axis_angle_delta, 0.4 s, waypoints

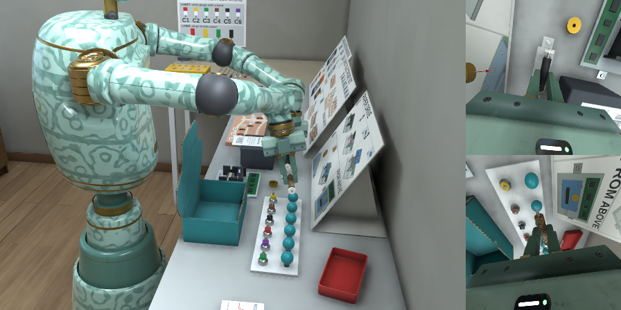R 532 -211 124, 19 -28 -94, 97 -8 22, 15. L 566 65 54, -3 -20 -98, -99 17 0, 15. Base. Camera 352 -1306 721, 2 90 -43, 100 -2 0

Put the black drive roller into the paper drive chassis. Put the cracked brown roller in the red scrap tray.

right position: 5.2 -13.5 -2.0; rotation: -0.23 -0.16 0.96 2.3; gripper: 0.0
left position: -5.8 -7.3 3.6; rotation: -0.04 0.67 -0.74 0.1; gripper: 0.0
base: 0.0 0.0 0.0
